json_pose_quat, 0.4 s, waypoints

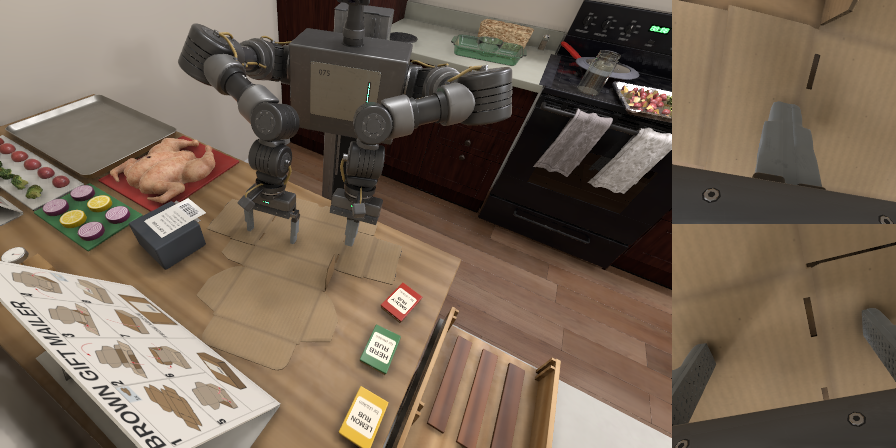R 591 -67 16, 14 -1 -99, -7 -100 0, 110. L 581 135 42, 23 -2 -97, -7 -100 0, 0. Base. Camera 1123 196 642, -69 -13 -71, -24 97 6
{"right": {"position": [0.591, -0.067, 0.016], "rotation": [0.002, 0.997, -0.034, 0.073], "gripper": 0.110}, "left": {"position": [0.581, 0.135, 0.042], "rotation": [0.004, 0.992, -0.035, 0.118], "gripper": 0.000}, "base": [0.000, 0.000, 0.000]}

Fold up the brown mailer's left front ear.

{"right": {"position": [0.591, -0.067, 0.008], "rotation": [0.001, 0.997, -0.035, 0.069]}, "left": {"position": [0.515, 0.204, 0.031], "rotation": [-0.001, 0.999, -0.036, 0.004]}}
